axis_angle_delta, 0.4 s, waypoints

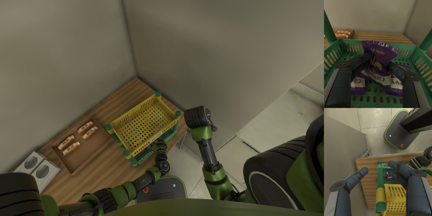R 365 -225 318, -1 0 -100, -64 77 0, 44, tips 0 -31 146, 12 30 146, -12 30 147. L 433 30 115, 81 50 -31, 53 -85 0, 27, tips 0 20 146, 12 -21 147, -12 -27 146. Base. Camera 98 -10 1021, 50 -7 -86, -14 -99 0

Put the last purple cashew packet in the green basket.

right position: 0.0 0.0 0.0; gripper: 4.4; thumb: 0.0 -0.1 0.0; index: 0.0 0.0 0.0; middle: 0.0 0.0 0.0
left position: -0.2 -0.1 -3.2; rotation: -0.53 0.85 -0.01 20.2; gripper: 2.4; thumb: 0.0 -0.2 -0.1; index: 0.0 0.2 -0.1; middle: 0.0 0.1 -0.1
base: 0.0 0.0 0.0
